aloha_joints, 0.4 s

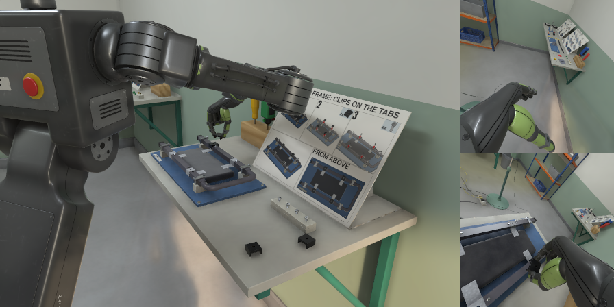R joints 63 51 -70 93 99 -61 -47, 481 -178 103, 1 0 -100, 19 98 0, 11, tips 16 29 124, 16 67 125, 6 45 63, -10 43 56, -22 42 51. L joints -36 62 83 125 80 -91 89, 333 481 368, 57 -50 -65, -45 -85 27, 96, tips 15 12 123, 21 -106 124, 4 -106 125, -13 -107 122, -28 -104 102. Torso joints 464. Base. Camera -515 -598 467, 87 33 -37, 36 -93 0
[-0.632, 1.085, 1.445, 2.182, 1.403, -1.594, 1.557, 1.00, 0.015, 0.012, 0.123, 0.021, -0.106, 0.124, 0.004, -0.106, 0.125, -0.013, -0.107, 0.122, -0.028, -0.104, 0.102, 1.091, 0.889, -1.219, 1.622, 1.725, -1.068, -0.825, 0.12, 0.016, 0.029, 0.124, 0.016, 0.067, 0.125, 0.006, 0.045, 0.063, -0.010, 0.043, 0.056, -0.022, 0.042, 0.051, 0.464, 0.000, 0.000, 0.000]

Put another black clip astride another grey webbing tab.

[-0.632, 1.087, 1.446, 2.181, 1.404, -1.595, 1.557, 1.00, 0.015, 0.012, 0.123, 0.021, -0.106, 0.124, 0.004, -0.106, 0.125, -0.013, -0.107, 0.122, -0.028, -0.104, 0.102, 1.121, 0.797, -1.240, 1.572, 1.813, -1.211, -1.073, 0.00, 0.017, 0.043, 0.120, 0.017, 0.053, 0.121, 0.006, 0.045, 0.063, -0.010, 0.044, 0.056, -0.022, 0.042, 0.050, 0.463, 0.000, 0.000, 0.000]
